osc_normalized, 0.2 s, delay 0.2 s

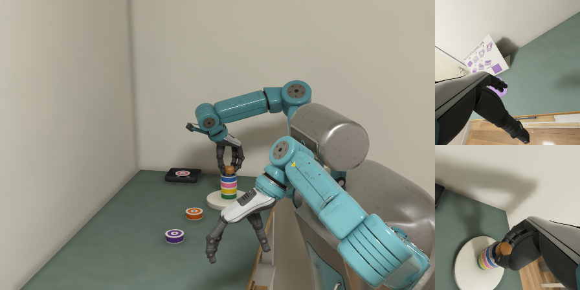R 246 -583 119, 1 0 -100, -91 -41 0, 26, tips 17 23 124, 21 64 125, 4 64 125. L 454 150 204, 0 0 -100, -100 0 0, 96, tips 15 12 123, 21 -106 124, 4 -106 125. Base. Camera 808 1217 773, -27 -92 -29, -96 28 -1

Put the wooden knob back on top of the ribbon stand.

[-0.004, 0.004, 0.005, -0.008, -0.003, -0.451, 0.76, 0.000, 0.000, 0.000, 0.000, 0.000, 0.000, 0.000, 0.000, 0.000, 0.000, 0.000, 0.000, 0.000, 0.000, 0.000, -1.00, 0.000, 0.000, 0.000, 0.000, 0.000, 0.000, 0.000, 0.000, 0.000, 0.000, 0.000, 0.000]
